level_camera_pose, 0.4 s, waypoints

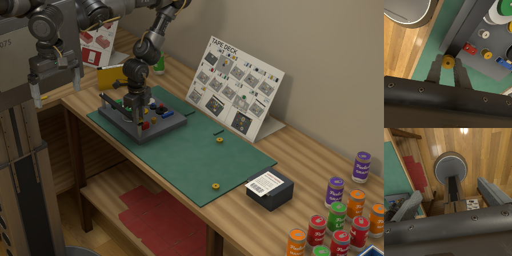R -361 801 1311, 0 100 0, -72 0 -70, 110. L -204 1214 1810, 0 100 0, 55 0 83, 23. Base. Camera 1335, 0 57 82, 100 0 0
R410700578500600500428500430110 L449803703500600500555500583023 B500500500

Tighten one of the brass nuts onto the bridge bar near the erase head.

L449803703500600500600500494000
